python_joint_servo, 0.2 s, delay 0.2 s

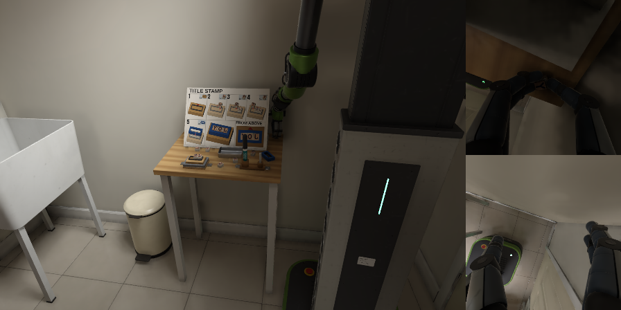R joints 8 7 86 33 -99 49, 547 -222 164, 34 0 -94, 47 -87 17, 126, tips 0 -75 146, 12 74 147, -12 74 147. L joints 16 12 55 -18 -30 -161, 528 373 20, -6 6 -100, 92 40 -3, 11, tips 0 14 144, 12 -10 144, -12 -19 146. Torso joints 816. Base. Camera -856 204 652, 84 25 -48, 26 -96 -3
right.servo_j([0.147, 0.118, 1.497, 0.583, -1.725, 0.854])
right.gripper.move(0.126)
right.move_thumb(0.000, -0.075, 0.146)
right.move_index(0.012, 0.074, 0.147)
right.move_middle(-0.012, 0.074, 0.147)
left.servo_j([0.271, 0.202, 0.953, -0.308, -0.516, -2.811])
left.gripper.move(0.011)
left.move_thumb(0.000, 0.014, 0.144)
left.move_index(0.012, -0.010, 0.144)
left.move_middle(-0.012, -0.019, 0.146)
torso.move(0.816)
base.move(0.000, 0.000, 0.000)

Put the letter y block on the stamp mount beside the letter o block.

right.servo_j([0.148, 0.118, 1.497, 0.584, -1.726, 0.853])
left.servo_j([0.269, 0.187, 1.001, -0.294, -0.548, -2.827])
left.gripper.move(0.000)
left.move_thumb(0.000, 0.010, 0.143)
left.move_index(0.012, -0.011, 0.145)
left.move_middle(-0.012, -0.010, 0.144)
